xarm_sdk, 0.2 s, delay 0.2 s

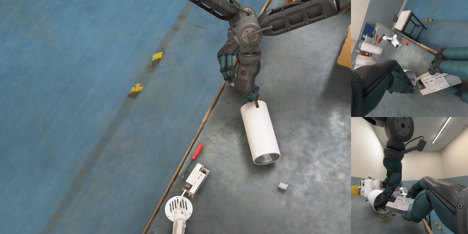R 416 217 47, 72 47 -51, 69 -39 61, 34, tips 15 22 124, 24 71 125, 7 71 125, -10 43 56. L 463 294 61, -15 42 -90, -97 13 22, 0, tips 13 -42 126, 17 -51 125, 7 -44 65, -10 -42 57. Base. Camera 1242 498 1352, -42 -27 -87, -42 90 -8
right.set_servo_cartesian([415.9, 217.0, 47.3, 130.2, -37.0, 96.0])
right.set_gripper_position(302)
right.move_thumb(15.1, 21.7, 124.2)
right.move_index(23.8, 70.9, 125.3)
right.move_middle(7.0, 70.8, 124.6)
right.move_ring(-10.0, 43.4, 55.6)
left.set_servo_cartesian([463.3, 293.5, 61.4, 166.2, 22.6, -103.0])
left.set_gripper_position(0)
left.move_thumb(12.9, -42.4, 125.5)
left.move_index(17.1, -51.0, 125.5)
left.move_middle(6.5, -44.4, 64.8)
left.move_ring(-10.0, -42.3, 57.4)
base.move(0.0, 0.0, 0.0)

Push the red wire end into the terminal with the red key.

right.set_servo_cartesian([415.2, 220.2, 49.5, 130.2, -37.1, 96.0])
right.set_gripper_position(169)
right.move_thumb(18.8, 51.6, 115.2)
right.move_index(21.8, 56.5, 121.5)
right.move_middle(6.3, 57.5, 119.9)
right.move_ring(-9.9, 42.8, 55.8)
left.set_servo_cartesian([463.0, 293.7, 61.2, 166.1, 22.6, -102.9])
left.move_thumb(15.7, -53.1, 122.5)
left.move_index(18.6, -40.4, 121.4)
left.move_middle(6.5, -44.5, 64.6)
left.move_ring(-10.0, -42.5, 56.7)
base.move(0.0, -0.1, 0.0)
